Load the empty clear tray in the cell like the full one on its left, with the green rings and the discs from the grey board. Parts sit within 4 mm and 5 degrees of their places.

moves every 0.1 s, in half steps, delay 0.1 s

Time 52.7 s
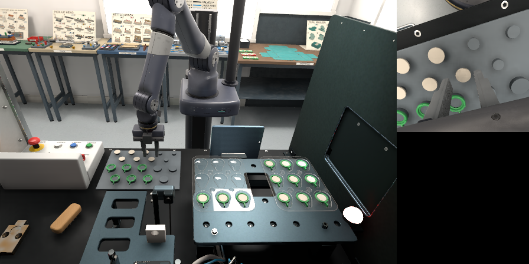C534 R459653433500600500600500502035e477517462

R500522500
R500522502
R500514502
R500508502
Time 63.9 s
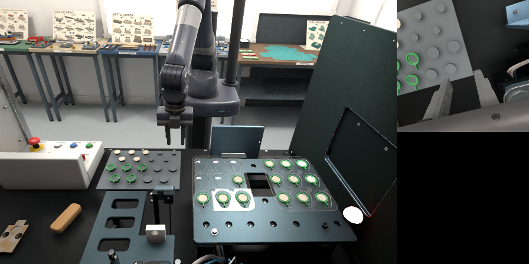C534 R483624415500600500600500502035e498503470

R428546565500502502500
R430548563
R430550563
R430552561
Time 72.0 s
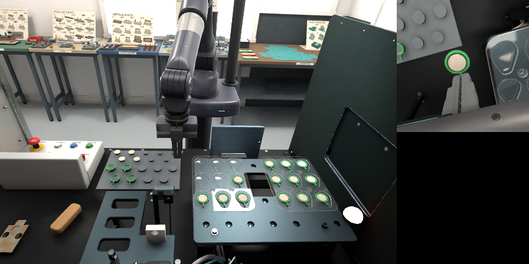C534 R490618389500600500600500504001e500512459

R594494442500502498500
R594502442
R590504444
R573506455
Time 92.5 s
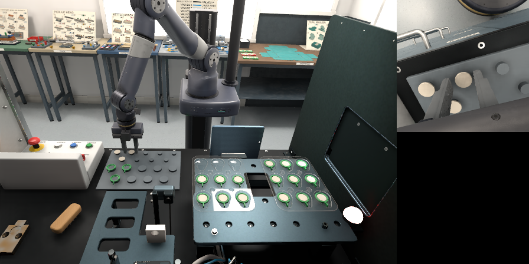C534 R437658443499600500600501503025e462522468

R500498502
hold
hold
R502488494
R501476482
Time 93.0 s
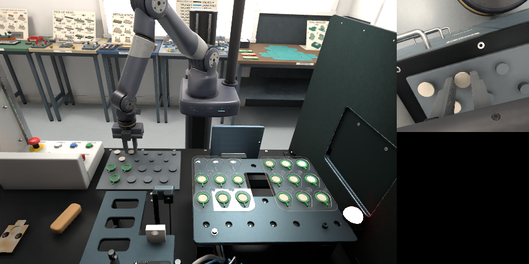C534 R437658443500600500600500503024e463521468

R501474456
R504480434
R505488422
R505496424
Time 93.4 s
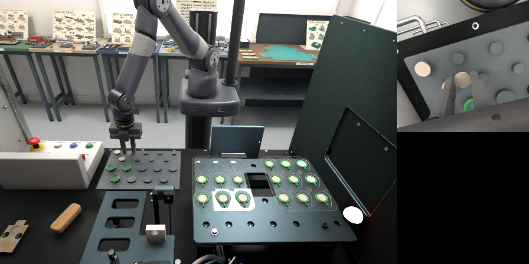C534 R438653432500600500600500503024e466522464

R504500438
R501502458
R501500480
hold
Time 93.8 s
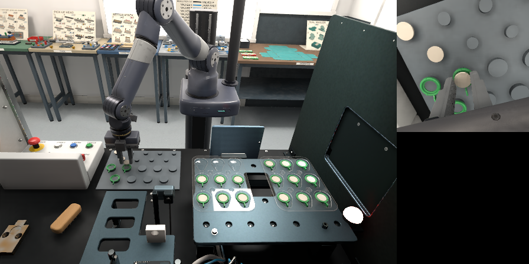C534 R438653420500600500600500503024e468525460

hold
hold
hold
R500508502
R500518502500502500500
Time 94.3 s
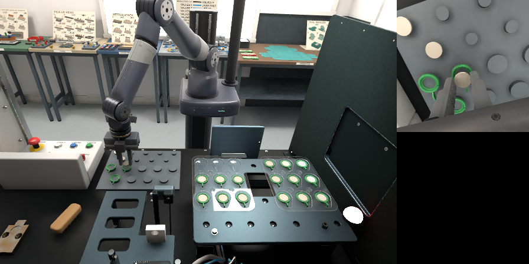C534 R438653419500600500600500503024e468526459

R500518502
R498510500
R500504500
hold
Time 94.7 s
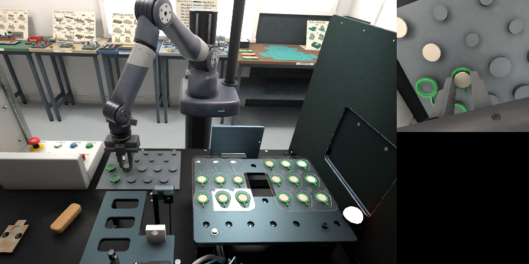C534 R438656419500600500600500502024e467528458

hold
hold
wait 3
R500498502500500498506
hold
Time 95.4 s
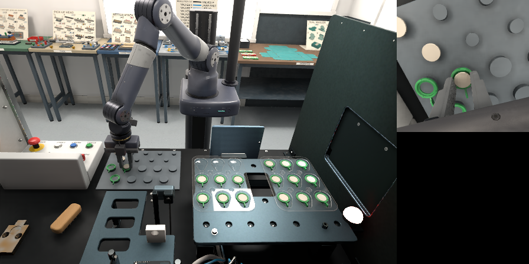C534 R438657419500600500600500502024e467528458

hold
hold
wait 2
R500498494500502502496
R501496484500504500487
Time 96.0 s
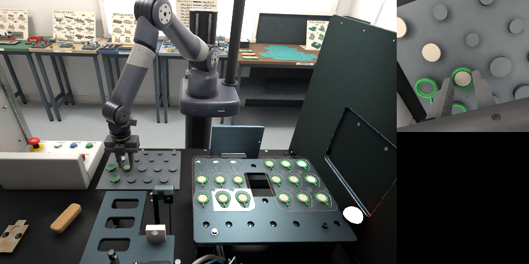C534 R438656419500600500600500501028e467528458

R500498474500506500500
R500500472500508500494
R501500478
R499500490
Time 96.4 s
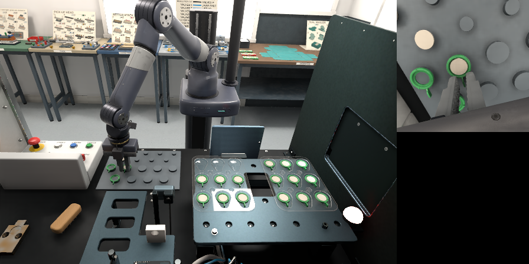C534 R438657414500600500600500497013e467530456

R500500498
hold
R500498500498500500487
hold
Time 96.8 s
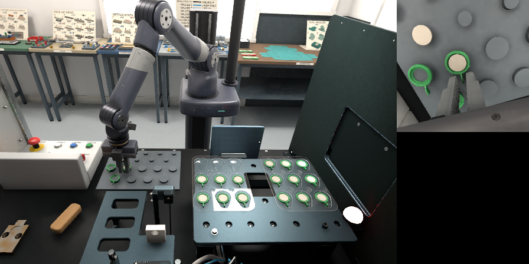C534 R438657413500600500600500497009e467531455

R500498502
hold
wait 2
R504478502
R510454499
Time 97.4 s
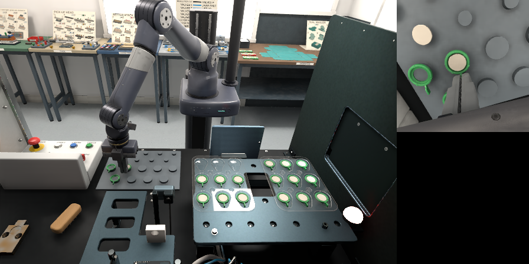C534 R438657413500600500600500497001e467531455

R528432494
R547422489
R567422484500498500500
R581434483
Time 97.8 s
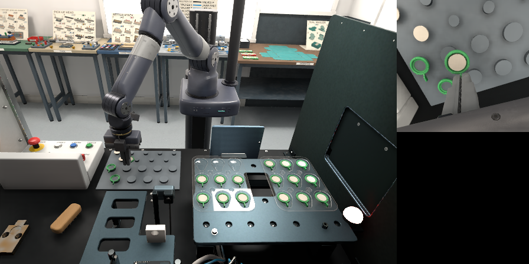C534 R445641411500600499600500497001e477519460

R589442480502498500500
R591446478
R591448476500498498500
R593448478
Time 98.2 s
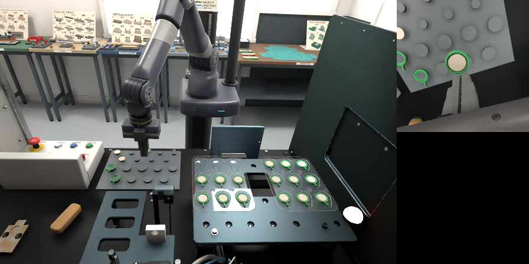C534 R464629406500600500600500498001e489511463

R593452478500498500500
R597456478500498500500
R599466475
R601474475500498498500
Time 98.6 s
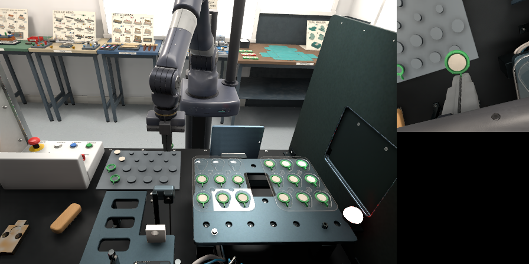C534 R484619400500600500600500500001e500507465

R601486475
R603494475
R603500475500498500500
R605504475
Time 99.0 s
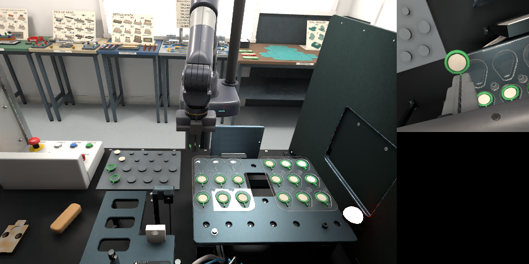C534 R506617395500600500600500501001e510508462

R601504475500498498500
R597504476
R577502481
R557502488
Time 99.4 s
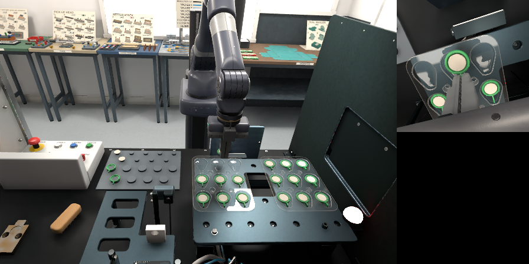C534 R525618389500600500600500502001e518511459

R528500494
hold
R498498502
hold
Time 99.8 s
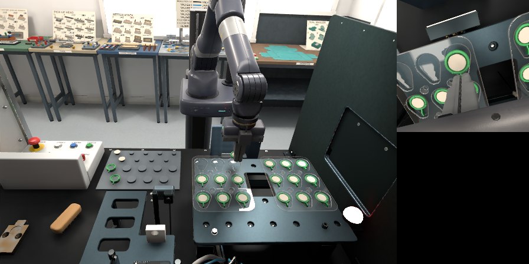C534 R533619387500600500600500502001e521513457

hold
hold
R496498502
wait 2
R498498502
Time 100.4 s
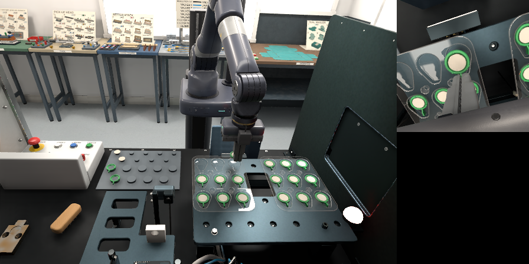C534 R533618387500600500600500502001e521513457

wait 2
R498514502
R500530502
R500534500
R498528502
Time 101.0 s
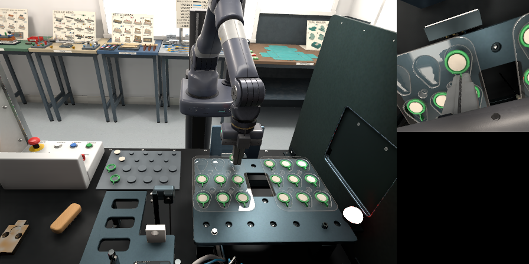C534 R533623387500600500600500502001e521514456

R498520502
R498510502
hold
R498500502
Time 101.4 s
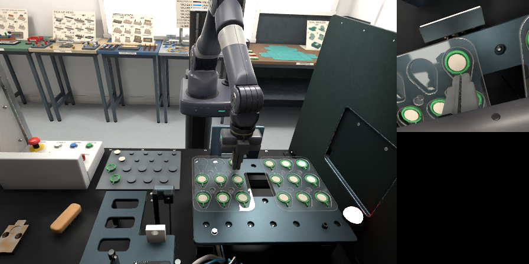C534 R533627387500600500600500502001e522517454

hold
hold
R500498502500500500512
R500496502
hold
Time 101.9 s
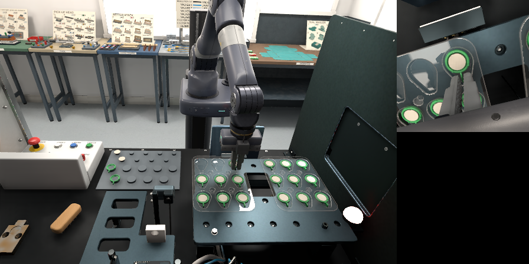C534 R533627387500600500600500502013e522517454

hold
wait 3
R488482507500500500522
R475466512
R447464524
